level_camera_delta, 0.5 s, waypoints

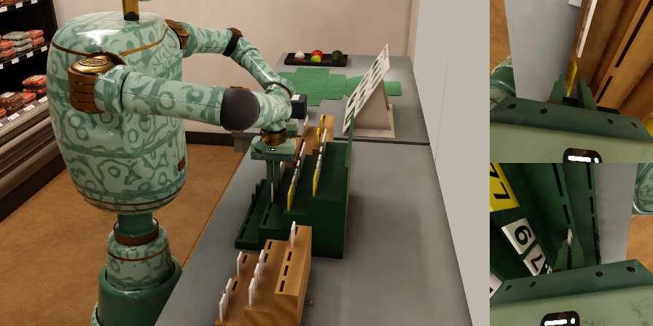R 66 661 1405, 0 100 0, -98 0 20, 4. L 99 713 1718, -1 100 0, 98 1 -20, 24. Base. Camera 778, -1 39 92, 100 1 0

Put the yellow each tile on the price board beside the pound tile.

R500513500500500500496 L500506500500500500478
